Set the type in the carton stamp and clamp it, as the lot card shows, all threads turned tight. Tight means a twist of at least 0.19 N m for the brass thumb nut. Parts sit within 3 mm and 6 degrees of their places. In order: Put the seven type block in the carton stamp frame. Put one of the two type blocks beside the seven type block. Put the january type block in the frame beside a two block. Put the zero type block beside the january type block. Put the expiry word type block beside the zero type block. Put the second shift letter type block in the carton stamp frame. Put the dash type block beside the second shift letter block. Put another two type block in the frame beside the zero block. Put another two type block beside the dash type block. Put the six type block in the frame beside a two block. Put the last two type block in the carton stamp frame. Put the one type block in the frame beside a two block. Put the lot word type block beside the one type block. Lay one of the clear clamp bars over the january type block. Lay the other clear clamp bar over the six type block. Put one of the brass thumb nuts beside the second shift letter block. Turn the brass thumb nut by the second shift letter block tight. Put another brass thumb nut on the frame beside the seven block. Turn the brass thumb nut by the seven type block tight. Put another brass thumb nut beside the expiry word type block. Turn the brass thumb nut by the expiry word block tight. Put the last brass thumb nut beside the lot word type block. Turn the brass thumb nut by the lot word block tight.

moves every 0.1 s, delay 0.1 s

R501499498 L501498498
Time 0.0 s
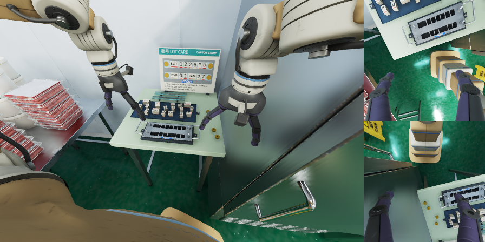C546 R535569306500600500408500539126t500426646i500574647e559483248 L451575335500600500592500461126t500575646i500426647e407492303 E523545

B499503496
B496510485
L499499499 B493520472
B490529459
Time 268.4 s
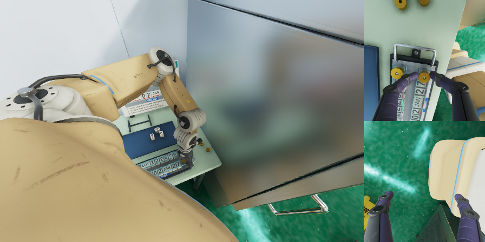C551 R555732176500600500427500568126t500426646i500574647e575608175 L506653311501600501555500417022t500519645i500481646e483550346 E543550

hold
Lt500501500i500498500
L499498500t500502500i500498500
L499492499
L499486499500501500500
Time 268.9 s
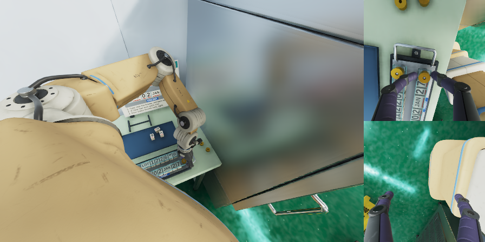C551 R555732176500600500427500568126t500426646i500574647e575608175 L506653311500600501555500417028t500522645i500477646e483550346 E543550

L499484499i500499500
L499485499t500501500
L498490499
hold
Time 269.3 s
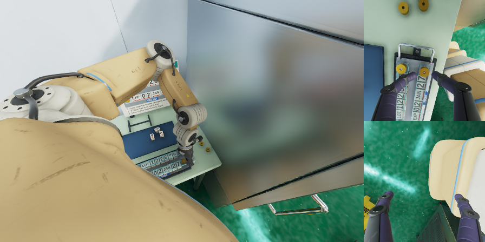C551 R555732176500600500427500568126t500426646i500574647e575608175 L506646311501600501555500416031t500524645i500476646e482545347 E543550

hold
L500499499
hold
B500493505
B499479515
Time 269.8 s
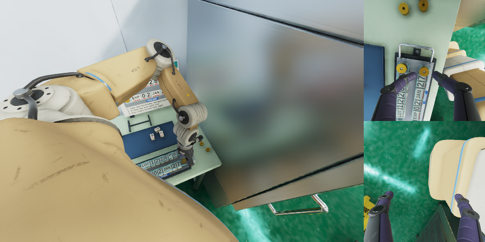C551 R555732176500600500427500568126t500426646i500574647e575608175 L506646311500600501555500416031t500524645i500476646e483544347 E543550

B499466525
B500457531
B500450535
B499450535
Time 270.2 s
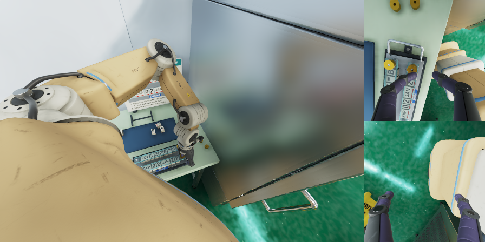C551 R556732176500600500427500568126t500426646i500574647e576608175 L507646310501600501555500416031t500524645i500476646e484544346 E543550

B499457531
B500468523
B500483512
hold
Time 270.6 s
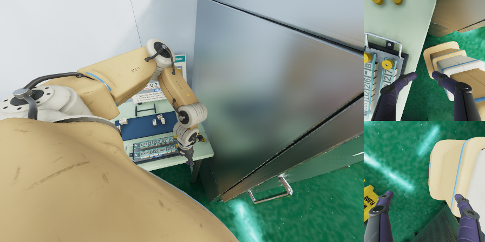C551 R555732177500600500427500568126t500426646i500574647e574608177 L506646312500600501555501416031t500524645i500476646e481545348 E543550

hold
hold
hold
hold
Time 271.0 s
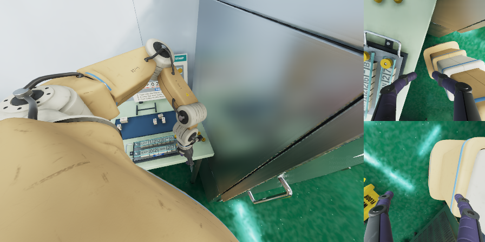C551 R556731176500600500427500568126t500426646i500574647e576608175 L506646311501600501555500416031t500524645i500476646e483544346 E543550

hold
hold
L500499501500497500500
L507501509500484500500
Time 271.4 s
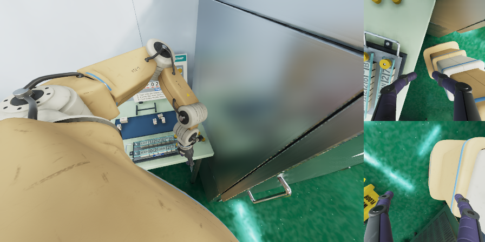C551 R555732176500600500427500568126t500426646i500574647e575608175 L506646311500600501555500416031t500524645i500476646e482544347 E543550

L514503519500470500500
L519505525500461500500
L521505528500456499500
L521505529501454499500
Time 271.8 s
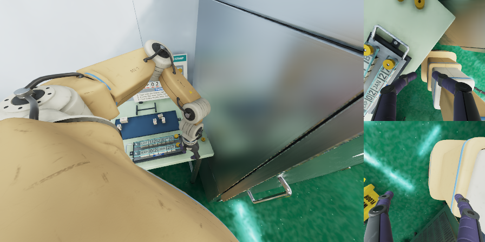C551 R555732176500600500427500568126t500426646i500574647e575608175 L512648318500600500583500444031t500524645i500476646e481546347 E543550

L521505528501454499500
L522504528500454499500
L522504528500455499500
L522505528500455500500
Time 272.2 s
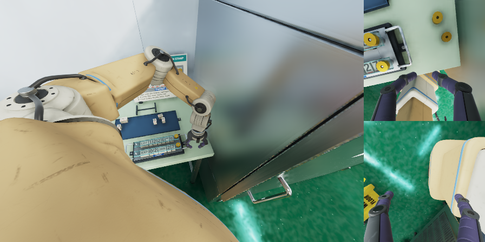C551 R555732176500600500427500568126t500426646i500574647e575608175 L522650331500600500599500510031t500524645i500476646e481549347 E543550

L521506527500455500500
L521507527501454499500
L519508526501456499500
L513512518501466500500
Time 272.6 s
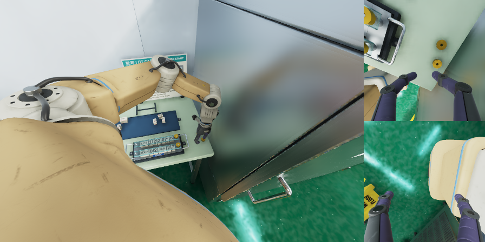C551 R555732176500600500427500568126t500426646i500574647e575608175 L531654343499600499570501572031t500524645i500476646e486555343 E543550

L507514510501476500500
L503510504501487499500
hold
hold
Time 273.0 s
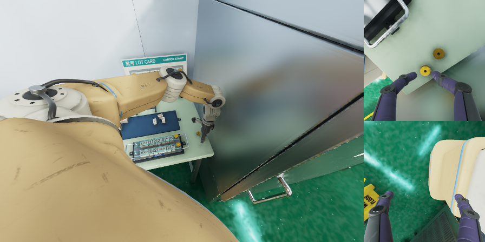C551 R555732176500600500427500568126t500426646i500574647e575608175 L536659349499600499537501593031t500524645i500476646e491560338 E543550

hold
L499499499500500500500
hold
hold
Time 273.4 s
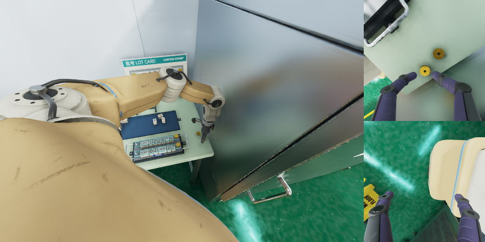C551 R555732176500600500427500568126t500426646i500574647e575608175 L536659349500600500537500593031t500524645i500476646e492561338 E543550

hold
L498502501
L497506502
L497508501
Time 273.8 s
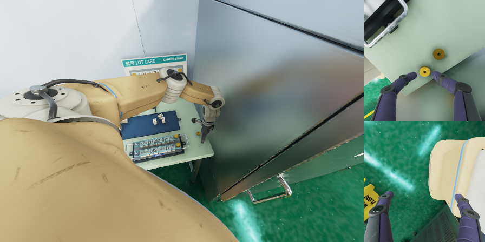C551 R555732176500600500427500568126t500426646i500574647e575608175 L535661349500600500537501593031t500524645i500476646e492561338 E543550

L498508500t500496500i500505500
L499505500
L499502499501500500500
Lt500496501i500504500
